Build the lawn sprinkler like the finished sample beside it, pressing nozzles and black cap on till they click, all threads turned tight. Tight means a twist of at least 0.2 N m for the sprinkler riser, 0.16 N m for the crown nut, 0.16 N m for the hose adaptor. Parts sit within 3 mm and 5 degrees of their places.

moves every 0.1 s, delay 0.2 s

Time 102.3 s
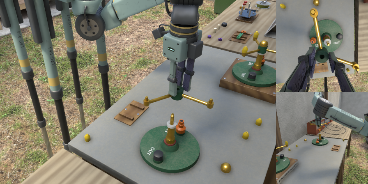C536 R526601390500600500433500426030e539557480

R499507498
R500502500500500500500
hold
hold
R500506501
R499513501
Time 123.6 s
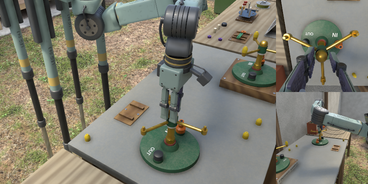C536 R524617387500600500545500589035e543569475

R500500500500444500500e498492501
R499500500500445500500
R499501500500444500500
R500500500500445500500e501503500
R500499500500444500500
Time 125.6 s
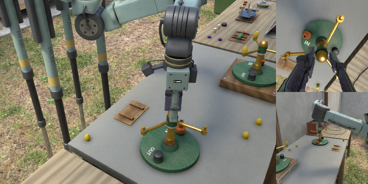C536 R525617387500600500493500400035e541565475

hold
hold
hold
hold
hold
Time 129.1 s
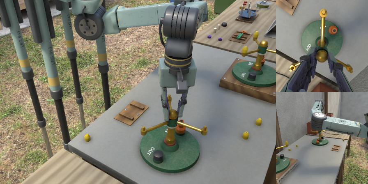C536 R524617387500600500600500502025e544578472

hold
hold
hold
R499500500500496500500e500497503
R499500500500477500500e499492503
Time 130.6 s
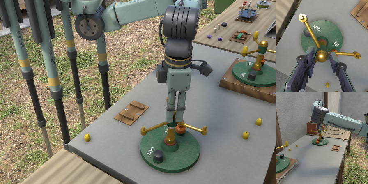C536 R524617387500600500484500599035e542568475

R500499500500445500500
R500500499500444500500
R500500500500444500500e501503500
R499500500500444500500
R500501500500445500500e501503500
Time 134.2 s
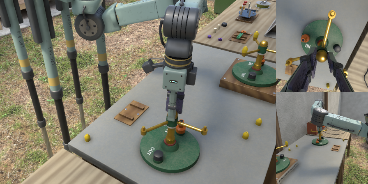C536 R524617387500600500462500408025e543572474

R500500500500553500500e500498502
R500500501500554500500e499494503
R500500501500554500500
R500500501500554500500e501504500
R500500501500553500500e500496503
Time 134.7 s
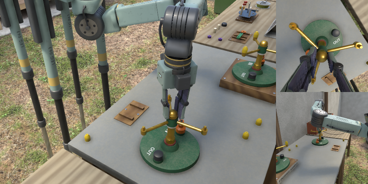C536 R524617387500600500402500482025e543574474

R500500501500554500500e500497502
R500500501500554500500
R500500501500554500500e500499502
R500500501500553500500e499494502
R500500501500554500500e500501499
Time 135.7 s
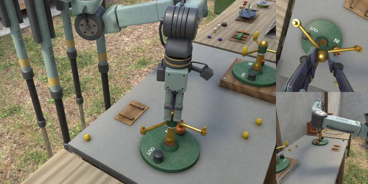C536 R525617387500600500526500597025e544574474

R500501501500534500500
hold
hold
hold
R500500501500501500511
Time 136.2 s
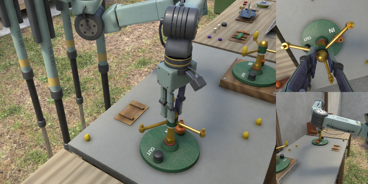C536 R524617387500600499581500558025e543573474

hold
hold
hold
hold
hold
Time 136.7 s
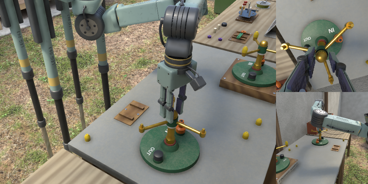C536 R525617387500600499582500557036e544573474

R500495500e498493499
R500487500
R504481501500498500500
R511480502500494500500
R523484504500486500500
R538491507500475500500e500493511
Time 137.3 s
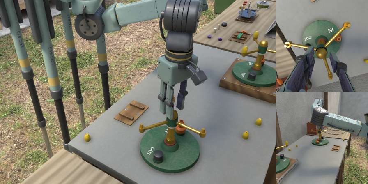C536 R525612387500600499581500558036e543570474

R549501510501466500500e501496513
R551510511500460500500e502499513
R549518510500456500500e503504510
R548523509500454500500e503506508
R545527509500454499500e503508506
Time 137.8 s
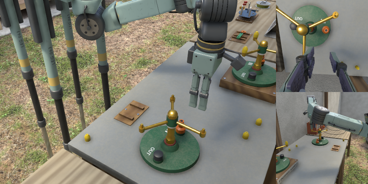C536 R546610391500600500543500590036e543568480

R544530509500454499500e504512504
R541532508500456500500e504514501
R540535508500458499500e504514498
R536535507500464499500e503515498
R529531505500472499500e502513497
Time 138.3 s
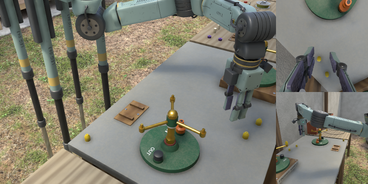C536 R571625396499600500458499591036e545573482

R521526503500481499500
R511519501500490499500
R504511501
R501504501
hold
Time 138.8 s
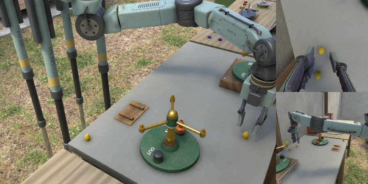C536 R585641399499600500421499562036e546581480

R500500500
hold
R500504500
R501512500
R501517500
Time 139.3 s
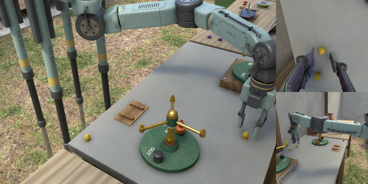C536 R585642399500600500421500562036e546581480

R500517499
R500511499
R500504500
hold
hold
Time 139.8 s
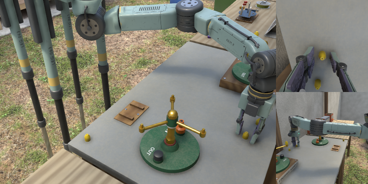C536 R586649399500600500421500562036e547585480

hold
R500500500499500500464
hold
hold
hold
hold
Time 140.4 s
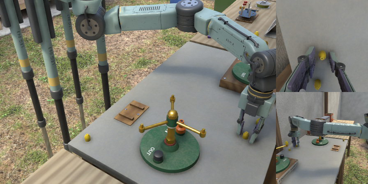C536 R586649399500600499421500562027e547585481

hold
hold
hold
hold
hold
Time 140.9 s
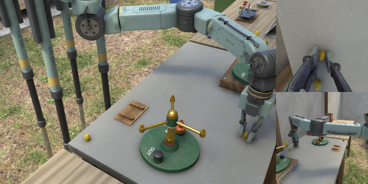C536 R586649399500600499421500562016e547585481

R499496500500499500500
R499487499500497500500
R495476496500491500500e498486496
R486467491500482500500e496477494
R478462487501475500500
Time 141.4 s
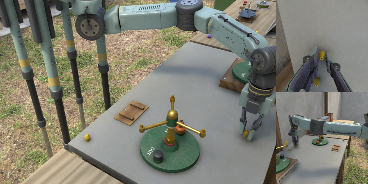C536 R585645398500600499419500558015e547584481

R472461483501468501500
R469464481500464501500e492477489
R467468480500462500500e491476488
R466469479500461500500e490478486
R464470477500461501500e489480483
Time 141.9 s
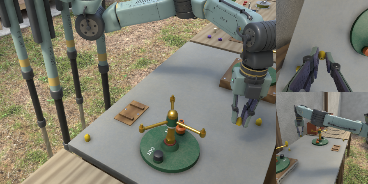C536 R571625390500600500400500507015e544572477

R464473478500463501500e488480483
R464475477500465500500e489487482
R465479478500469500500e492495481
R468486480500476501500
R476495485500484501500
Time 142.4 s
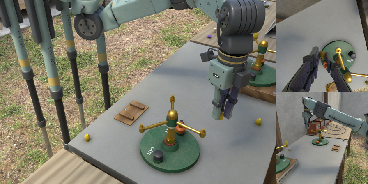C536 R551610378500600500419500441015e538561468

R487503492500492500500
R495506497499497500500
hold
hold
R500500500
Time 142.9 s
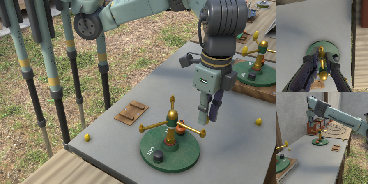C536 R542609373500600500433500426015e535561462

hold
R500504501
R501509502
R501512502
R501512501
R500510501
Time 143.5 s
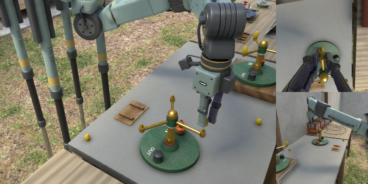C536 R542612373500600499433500426015e536562463

R500507500
R500505500
R500505499501500500500
R501505499501500501500e499501497
R501505499502500503500e498501495
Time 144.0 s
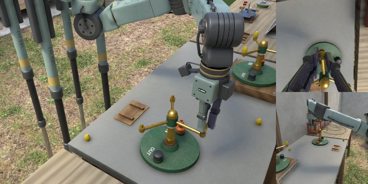C536 R543616373500600500433500426015e537564464

R500505500502500503500
R500507500
R500508500
hold
hold
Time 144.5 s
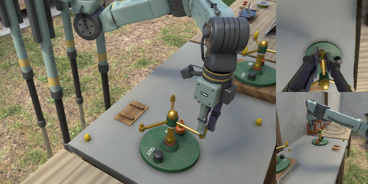C536 R543617373497600502433499426015e537565461

R500510500
R500514500
R500517500
R501519500501500501500
R501518500
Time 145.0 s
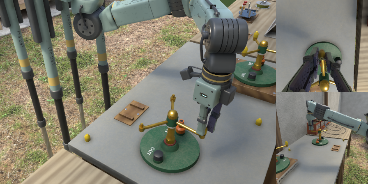C536 R543618373497600501433499426015e537565462

R501514501
R501508502501499500500
R502503503501497500500
R502502502
R501502502
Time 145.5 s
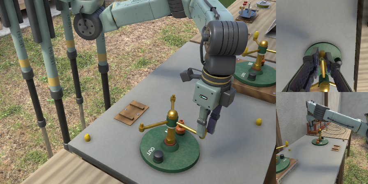C536 R543619373497600501434499425015e537566462

hold
hold
R501502501501500501518
hold
R500501500501500500500
hold
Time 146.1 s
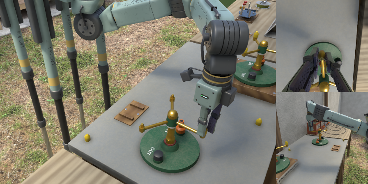C536 R543619374496600502435499424017e538566462

R500500500
hold
R500499500
R500491500
R500482501e496489501
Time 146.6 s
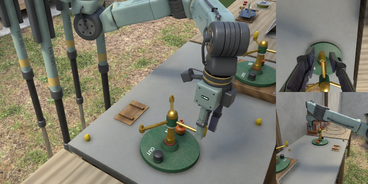C536 R543620374496600502435499424033e538566462

R502478502499500499500
R507479505
R519485513499500499500
R532491522499500498500
R539500528e507500524
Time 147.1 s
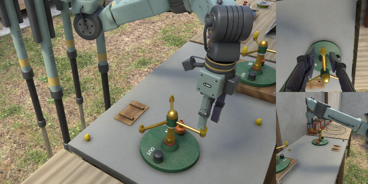C536 R544611375497600501435499424033e536562463

R541509529499500499500e508503524
R541516529e509508523
R539521528e509512521
R539525528e509514519
R537526527e508515517
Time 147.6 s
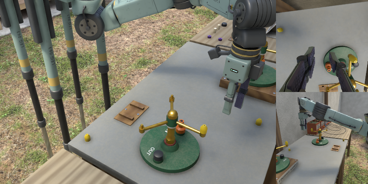C536 R565612389499600500435499424033e540563475

R537528526e507516514
R536530525e506516512
R536530526500500499500
R534529525
R531526522
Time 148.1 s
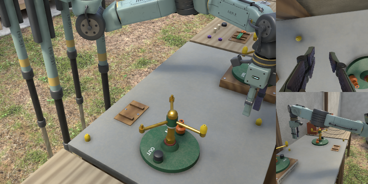C536 R585627403499600500435499424033e545572483

R525520518
R516515512
R508511506
R503506501
Re499496499
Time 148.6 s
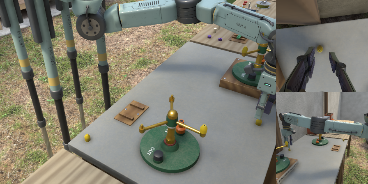C536 R600640414499600500435499424033e547580487

hold
hold
hold
hold
R500509500
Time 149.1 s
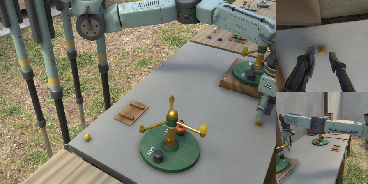C536 R601641414500600500435500424033e547580487

R500517501
R501519501
R500514500
R499508499
R500503500
hold
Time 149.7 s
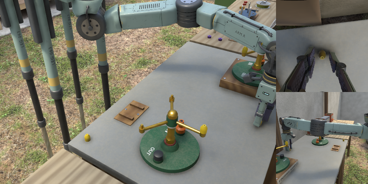C536 R601648414500600500435500424033e547584487

hold
R500499500500501500466
hold
hold
hold
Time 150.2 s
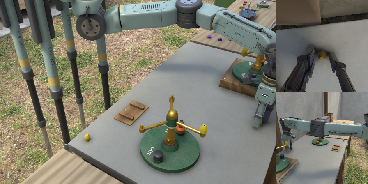C536 R601649414500600500435500424033e547584487

hold
hold
hold
hold
R500499500
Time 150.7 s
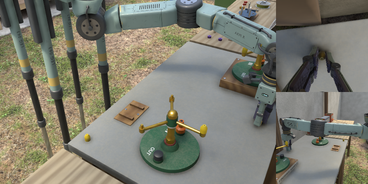C536 R601649414500600500435500424016e547584487

R499492500
R497484499
R487475499
R476469499500502500500e497478512
R467468498500503500500e496475514
